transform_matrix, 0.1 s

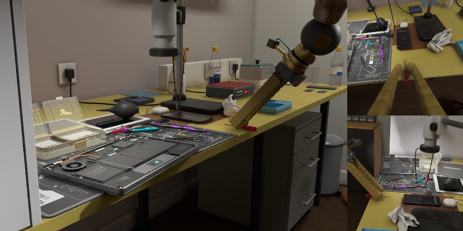R 677 -433 30, 65 -6 -76, -9 -100 0, 26. Camera 305 569 274, 51 -84 -22, -86 -52 0
matrix: 0.757 -0.087 0.647 0.677 -0.067 -0.996 -0.056 -0.433 0.649 -0.001 -0.760 0.030; gripper: 0.026

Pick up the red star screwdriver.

matrix: 0.709 -0.078 0.701 0.671 -0.070 -0.997 -0.040 -0.431 0.702 -0.021 -0.712 0.035
